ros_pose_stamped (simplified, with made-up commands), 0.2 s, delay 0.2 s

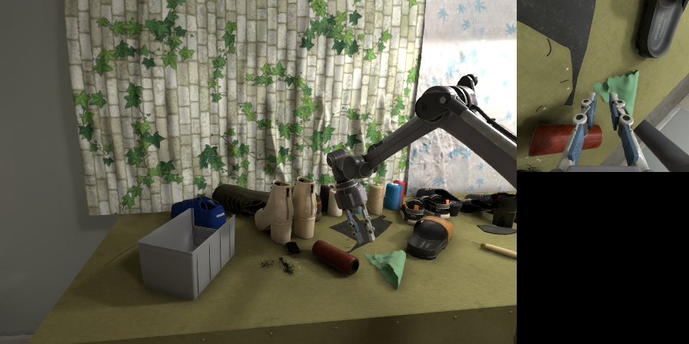R 412 -349 63, -40 -4 -91, -91 -10 41, 22. Camera 140 513 477, 59 -77 -26, -79 -61 1
pose: {position: {x: 0.4124, y: -0.3485, z: 0.0632}, orientation: {x: 0.727, y: -0.655, z: -0.140, w: 0.154}}
gripper: {position: 0.0223}

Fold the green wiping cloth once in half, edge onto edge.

pose: {position: {x: 0.3821, y: -0.3389, z: 0.0778}, orientation: {x: 0.875, y: -0.460, z: -0.102, w: 0.113}}
